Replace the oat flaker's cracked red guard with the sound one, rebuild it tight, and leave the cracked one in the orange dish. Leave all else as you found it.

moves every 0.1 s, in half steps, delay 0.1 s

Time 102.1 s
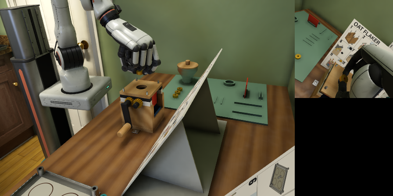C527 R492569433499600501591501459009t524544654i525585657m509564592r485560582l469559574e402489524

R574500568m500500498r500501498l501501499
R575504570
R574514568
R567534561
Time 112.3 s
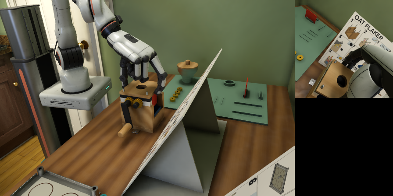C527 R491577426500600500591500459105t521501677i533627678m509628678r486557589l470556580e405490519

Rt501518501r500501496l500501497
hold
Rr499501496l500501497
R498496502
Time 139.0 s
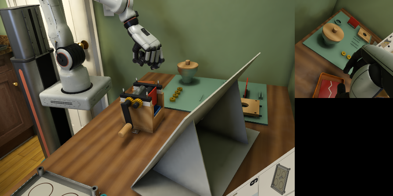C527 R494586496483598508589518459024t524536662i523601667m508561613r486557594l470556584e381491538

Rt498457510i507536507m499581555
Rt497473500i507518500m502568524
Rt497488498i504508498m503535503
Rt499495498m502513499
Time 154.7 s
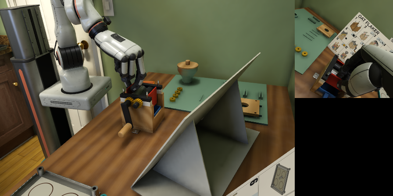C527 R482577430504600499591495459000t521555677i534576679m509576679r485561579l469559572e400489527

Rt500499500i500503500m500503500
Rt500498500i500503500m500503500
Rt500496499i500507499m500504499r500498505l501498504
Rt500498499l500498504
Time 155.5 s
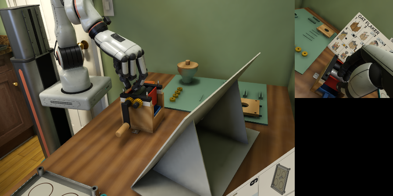C527 R482577430504600499591495459012t521550677i534584677m509582678r486558588l469556580e400489527

R500476502r500500503l501500502
R500474502r500500503l500500502
R500476500r500500502l500500502
R498476500r500499502
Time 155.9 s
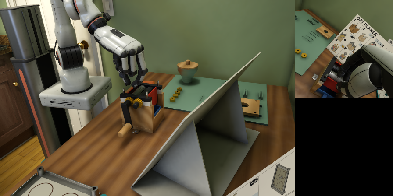C527 R482573430504600499591495459011t521550677i534583678m509582678r486558592l469556582e399489528

R500482502r500499501l501499501
Rl501499501
hold
R498500500
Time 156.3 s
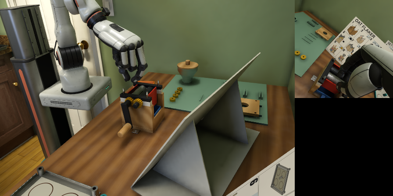C527 R482569430504600499591495459011t521550677i534582678m509582678r486557594l470556584e399489529

hold
R500492500t500495500i500505500m500505500
R502478502t500490500i500510500m500511500
R511470505t500485500i500515500m500516500
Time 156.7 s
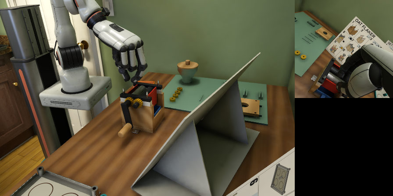C527 R482569430504600499591496459011t521550677i534583678m509582678r486557594l470555584e399489528

R529472506t500483500i500517500m500517501
R544484510t500482500i500518500m500517501
R552492513t500482500i500518500m500517500
R555498514500500500500t500481500i500518500m500518500
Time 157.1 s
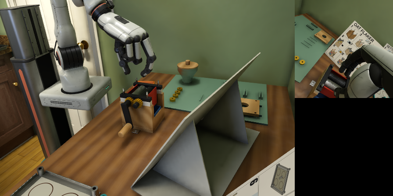C527 R488564431504600499591496459051t521531677i534603678m509603678r486557594l470555584e400489528

R556498512t500482500i500517500m500518500
R556498512500500500500t500482500i500517500m500518500
R555498514t500482499i500517499m500517499
R555500514t500485499i500514499m500514499
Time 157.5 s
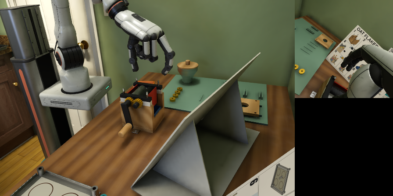C527 R500564433503600499591497459097t521508677i534626679m509626679r486557594l470555584e403489524

R554500512
R554498512t500496500
R555498514500500500500
R555498514
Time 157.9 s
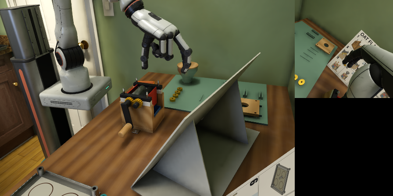C527 R512564436502600499591497459126t521493676i534639678m509640678r486557594l470555584e408490520

R554498512
R552498513
R555498514
R554498512
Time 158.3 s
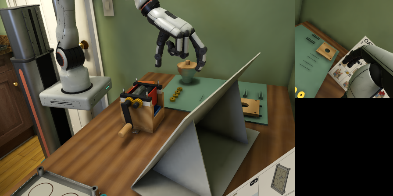C527 R525564439502600499591498459126t521493676i534640678m509640678r486557594l470555584e414492516

R554498512500500500500
R552498513
R553498515
R555498514
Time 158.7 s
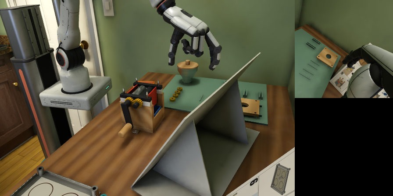C527 R537564441501600500591499459126t521493676i534640678m509640678r486557594l470555584e422494513

R552500513
R554498510
R554498508500500500500
R553498506
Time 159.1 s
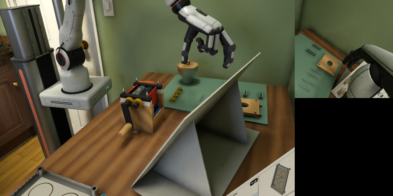C527 R549564444501600500591499459126t521493676i534640678m509640678r486557594l470555584e430498510

R555498504
R555498500
R552500497
R553498492
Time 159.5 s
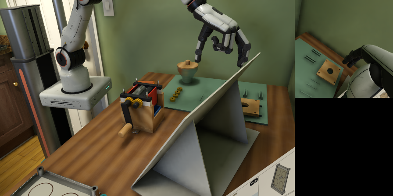C527 R561564444500600500591500459126t521493676i534640678m509640678r486557594l470555584e441505506

R555496488
R552500482500500500500
R553506476
R551522477
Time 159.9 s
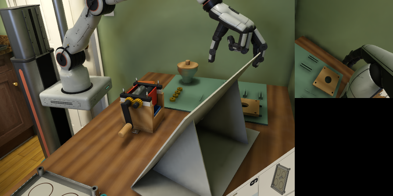C527 R574563441499600500591501459126t521493676i534640678m509640678r486557594l470555584e453516500

R546542479
R536564483
R525582488
R513590494
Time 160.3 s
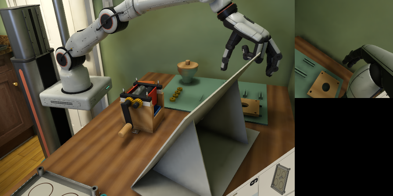C527 R584573437499600500591501459126t521493676i534640678m509640678r486557594l470555584e464532495

R504584499
R498572500
R498558500
R498534500
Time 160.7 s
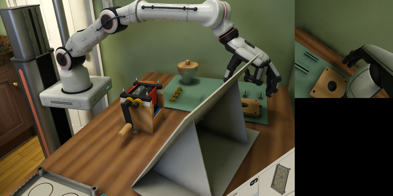C527 R586591436499600500591501459126t521493676i534640678m509640678r486557594l470555584e464531495

R496512501
hold
hold
hold
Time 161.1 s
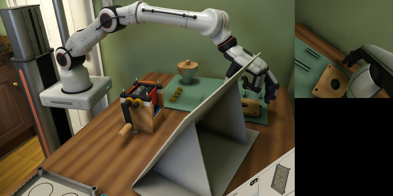C527 R586596436499600500591501459126t521493676i534640678m509640678r486557594l470555584e463530495

R498514502
R498528502
R498536502
R498534502
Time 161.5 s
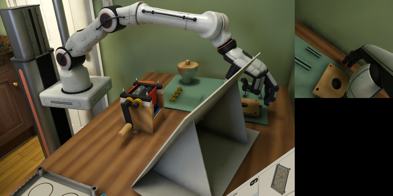C527 R586599436499600500591501459126t521493676i534640678m509640678r486557594l470555584e463531495

R496528503
R498522502
R498510500
hold
